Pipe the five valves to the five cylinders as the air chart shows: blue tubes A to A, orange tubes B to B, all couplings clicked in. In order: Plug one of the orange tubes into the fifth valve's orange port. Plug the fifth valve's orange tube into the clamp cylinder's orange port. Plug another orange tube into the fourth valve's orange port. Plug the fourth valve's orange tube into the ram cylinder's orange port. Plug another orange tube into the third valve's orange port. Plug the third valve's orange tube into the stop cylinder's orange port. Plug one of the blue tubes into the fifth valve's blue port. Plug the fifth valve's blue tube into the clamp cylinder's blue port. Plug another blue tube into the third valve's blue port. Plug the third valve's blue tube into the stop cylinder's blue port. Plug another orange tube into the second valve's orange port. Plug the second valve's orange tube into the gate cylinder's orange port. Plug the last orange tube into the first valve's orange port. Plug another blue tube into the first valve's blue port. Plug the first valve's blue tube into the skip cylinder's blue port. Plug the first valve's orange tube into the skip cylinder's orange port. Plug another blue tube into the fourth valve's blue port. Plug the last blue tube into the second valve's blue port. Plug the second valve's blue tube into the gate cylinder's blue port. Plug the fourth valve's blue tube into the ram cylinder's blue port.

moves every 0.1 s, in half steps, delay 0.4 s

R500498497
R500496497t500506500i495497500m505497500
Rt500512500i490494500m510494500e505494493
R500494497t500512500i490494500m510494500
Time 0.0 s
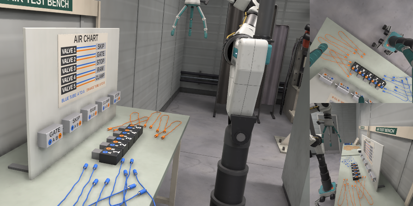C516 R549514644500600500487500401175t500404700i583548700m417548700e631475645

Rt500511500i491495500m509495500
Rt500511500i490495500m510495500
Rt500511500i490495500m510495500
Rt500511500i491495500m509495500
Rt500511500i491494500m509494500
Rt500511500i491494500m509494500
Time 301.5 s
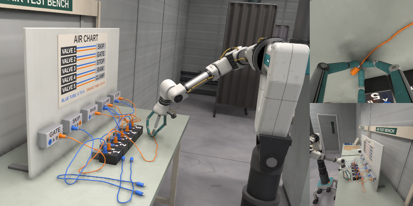C516 R510651630476595519413487453011t500487700i507505700m487507700e608536615

R500466497t500513496i487491493m516491494
R500448497
R502432499t500508498i491494496m508496498
R500420497t500506498i492495496m506497498
R502416499i492494496
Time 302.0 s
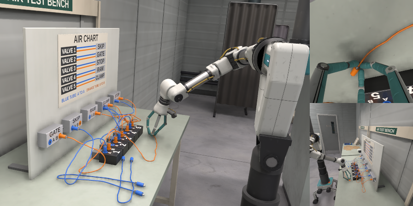C516 R510650630476595519413487453006t500487700i501501700m489506699e608536615

R502436496t500507498
hold
hold
R502494499502500499500
hold
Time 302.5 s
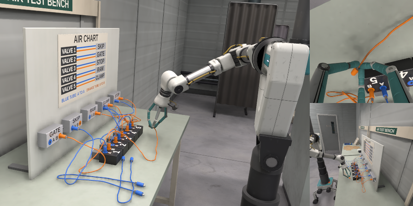C516 R510638630476595519413487453002t500489699i501502699m492505698e612532615

hold
R500468494500498500500
R501438492501496502500
R498402486501494502500
R495382478503490500500
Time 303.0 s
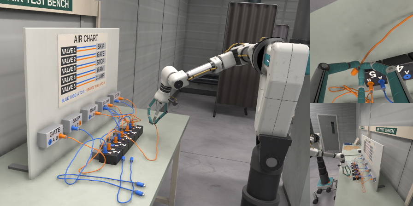C516 R510633630476595519413487453002t500489699i501502699m492505698e613531615

R491366471503490500500
R487358464503488500500
R485354455503490500500
R483352449503490500500
R478354443502488499500
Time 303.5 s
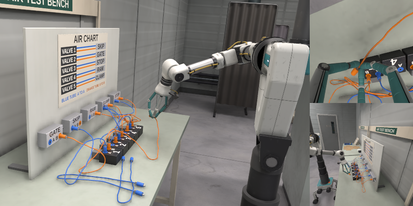C516 R509622629475595519414487450002t500489699i501502699m492505698e617528615

R474358435502488499500
R472364430502488499500
R468368422503490500500
R466372416503490500500
R460376410503490500500
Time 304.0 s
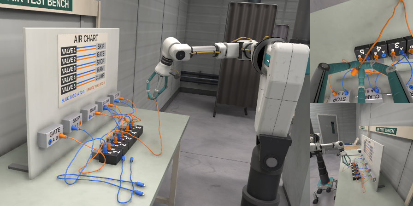C516 R506594621473594519418488444002t500489699i501502699m492505698e617525615

R455382404503488500500
R454388400503488500500
R452394394503488500500e409444483
R449398391503490500500
R447404388503490500500
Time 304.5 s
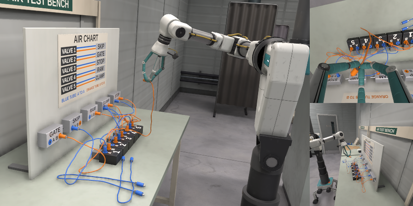C516 R499569607471594518423489438002t500489699i501502699m492505698e606522615

R443410383503490500500
R439420382503488500500
R436426379503488500500
R433432376503488500500e399440444
R430438375503488500500e407430437
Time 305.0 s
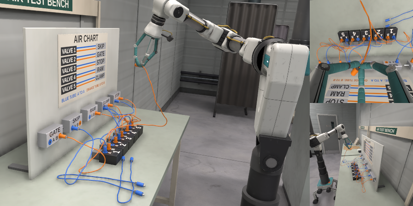C516 R489548587470594518428490432002t500489699i501502699m492505698e587513612

R426444374503488500500e413428432
R425452372503488503500e420424424
R421462370503490503500e420436418
R419468372503490503500e418448413
R417476371503490503500e415464407
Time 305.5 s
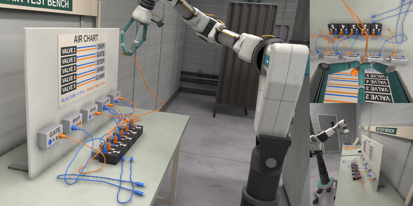C516 R476534564469593517433492426002t500489699i501502699m492505698e565502602

R415482373501488502500e414478402
R412490372501488502500e417484397
R411494374501488502500e421490392
R411502374503488503500e424496386
R411508377503488503500e429502382
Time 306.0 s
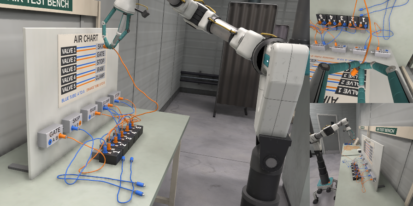C516 R460527539467593517439493421002t500489699i501502699m492505698e548490585

R407518379503488503500e435506377
R406526383503488503500
R405544392503488503500
R411560408503488503500
R431586453503490503500
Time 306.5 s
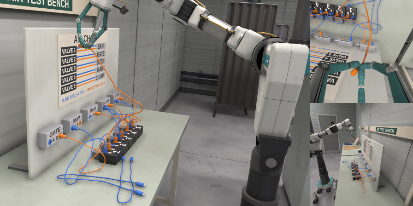C516 R442527515466593515445494417002t500489699i501502699m492505698e532487562

R456604504503490503500
R487610556503490503500
R511608590503488503500
R528600607503488503500
R538594612501488502500
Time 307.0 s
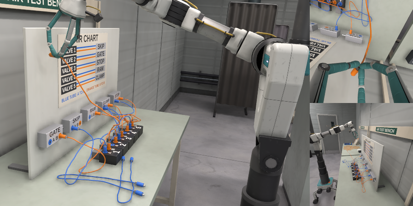C516 R424536495465593514452495413002t500489699i501502699m492505698e521492539

R542590614503488500500
R545590614503488500500
R546590613504488499500
R545584606503490500500e559544597
R535560575e544532567
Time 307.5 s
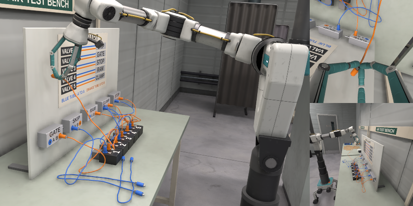C516 R424557510462592513458496409002t500489699i501502699m492505698e524504557

R522534541502496499500
hold
hold
hold
hold
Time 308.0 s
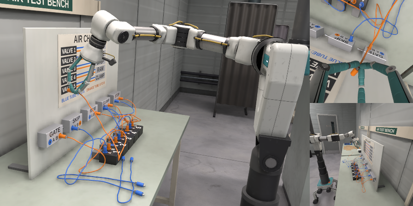C516 R432574532461591512465498406002t500489699i501502699m492505699e534514578

hold
hold
R517526530501498502500
R535556562501494502500
R554586588503490500500
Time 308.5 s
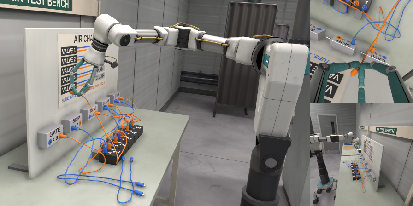C516 R433576534462591512466498406002t500489699i501502699m492505699e535515579

R563596596503488500500
R570606588503488500500e582548575
R571610577503490500500
R566614565503490500500
R557616554503490500500
